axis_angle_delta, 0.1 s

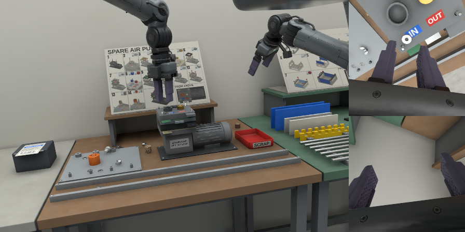R 416 -288 1135, 60 -8 -79, -17 96 -23, 94. L 408 172 1082, 0 0 -100, -91 -42 0, 33. Base. Camera -491 621 1268, 85 -46 -24, -49 -87 -9

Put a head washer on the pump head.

right position: 0.0 0.0 0.0
left position: 0.0 0.1 -1.3; rotation: -0.31 -0.49 0.81 0.2
base: 0.0 0.0 0.0
